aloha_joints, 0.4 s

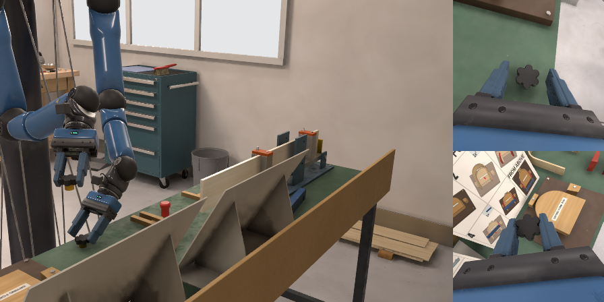R joints -1 8 108 -38 -83 -133, 574 -349 266, 46 -61 -65, -80 -60 0, 37. L joints -36 16 54 53 -48 100, 433 -207 35, 4 -76 -64, -100 -6 0, 64. Torso joints 842. Base. Camera 1411 -989 634, -53 80 -28, 83 56 3
[-0.633, 0.286, 0.949, 0.925, -0.833, 1.751, 0.68, -0.009, 0.147, 1.883, -0.669, -1.451, -2.321, 0.39, 0.842, 0.000, 0.000, 0.000]

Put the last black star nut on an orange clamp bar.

[-0.636, 0.309, 0.869, 0.967, -0.790, 1.697, 0.68, -0.009, 0.147, 1.883, -0.668, -1.451, -2.322, 0.28, 0.842, 0.000, 0.000, 0.000]
